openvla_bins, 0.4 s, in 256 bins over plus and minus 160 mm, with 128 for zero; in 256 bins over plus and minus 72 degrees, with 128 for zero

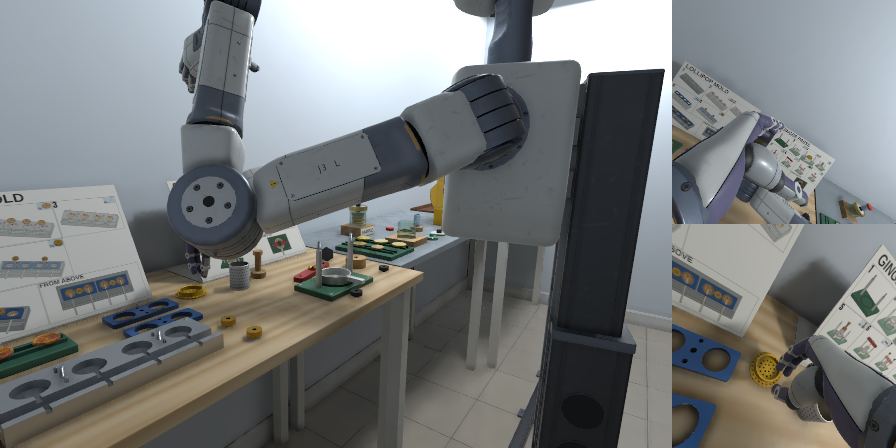R -326 111 960, -4 98 17, -68 -15 71, 20, tips 15 30 125, 24 64 125, 6 64 126, -10 40 66, -21 39 60. L -217 -298 774, 17 16 97, 99 -5 -16, 96, tips 15 12 123, 21 -106 124, 4 -106 125, -13 -107 122, -28 -104 102. Base. Camera 368, 1 -98 -19

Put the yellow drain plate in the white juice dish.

121 151 131 129 123 125 52 128 128 128 128 128 128 128 128 128 128 128 128 128 128 128 128 128 128 128 128 128 255 128 128 128 128 128 128 128 128 128 128 128 128 128 128 128 128 128 128
